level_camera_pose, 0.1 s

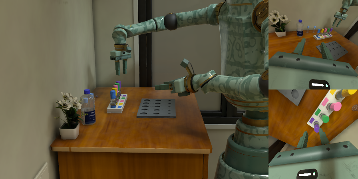R -77 367 1799, 0 100 1, -71 1 -70, 38. L 106 329 1324, -76 20 62, 63 0 77, 52. Base. Camera 520, -1 25 97, 100 2 0
R481592700500600501429501430038 L527582581424520562563500577052 B500500500

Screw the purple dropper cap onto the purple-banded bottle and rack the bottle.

R488586700501600500429501429038
